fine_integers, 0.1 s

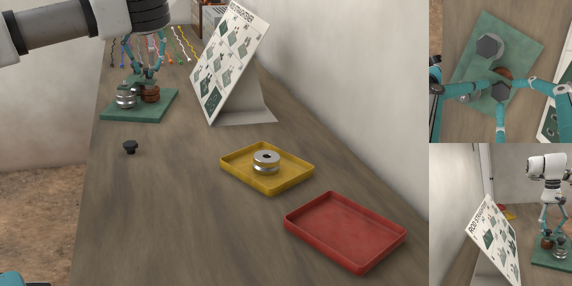R 601 24 112, 0 0 -100, 69 -72 0, 44, tips 0 -28 200, 25 14 199, -24 14 200. Base. Camera 72 -1002 465, 53 71 -46, 80 -60 0
60055,2360,11231,29158,11678,-7,4405,0,-2844,19958,2473,1446,19910,-2447,1401,19984,0,0,0

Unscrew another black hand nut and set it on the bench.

60048,2307,11270,31357,1955,52,4357,0,-2838,19961,2453,1443,19904,-2433,1403,19990,13,2,-1
